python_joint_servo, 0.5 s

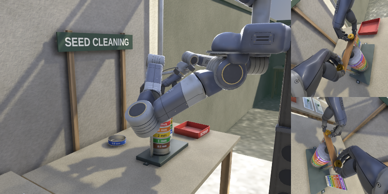R joints 50 84 -83 113 75 -63 19, 451 -90 275, 0 0 -100, 71 71 0, 21, tips 15 31 124, 21 67 126, 4 65 125, -12 61 121, -28 62 109. L joints 38 63 -66 111 60 -84 15, 452 58 276, 0 0 -100, -71 71 0, 19, tips 16 -29 124, 22 -61 125, 4 -63 126, -12 -56 121, -28 -58 109. Torso joints 611. Base. Camera -150 999 561, 55 -81 -21, -83 -56 0
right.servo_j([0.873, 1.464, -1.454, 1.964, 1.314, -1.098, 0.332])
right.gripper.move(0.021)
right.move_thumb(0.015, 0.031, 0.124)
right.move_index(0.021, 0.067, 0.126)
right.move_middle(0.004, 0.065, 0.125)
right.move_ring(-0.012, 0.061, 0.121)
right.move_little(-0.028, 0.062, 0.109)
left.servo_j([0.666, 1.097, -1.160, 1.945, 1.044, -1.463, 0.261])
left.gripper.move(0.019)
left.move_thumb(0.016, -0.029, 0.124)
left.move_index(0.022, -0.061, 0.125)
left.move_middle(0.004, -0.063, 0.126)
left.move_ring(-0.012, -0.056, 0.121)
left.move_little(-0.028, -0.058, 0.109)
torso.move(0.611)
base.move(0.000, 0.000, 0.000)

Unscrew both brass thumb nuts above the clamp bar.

right.servo_j([0.783, 1.410, -1.374, 1.648, 1.835, -1.277, -0.713])
right.gripper.move(0.006)
right.move_thumb(0.017, 0.048, 0.118)
right.move_index(0.020, 0.053, 0.122)
right.move_middle(0.004, 0.058, 0.122)
right.move_ring(-0.012, 0.060, 0.121)
right.move_little(-0.028, 0.063, 0.109)
left.servo_j([0.450, 1.142, -1.221, 2.007, 0.635, -1.831, 1.121])
left.gripper.move(0.004)
left.move_thumb(0.016, -0.048, 0.118)
left.move_index(0.020, -0.049, 0.121)
left.move_middle(0.004, -0.053, 0.122)
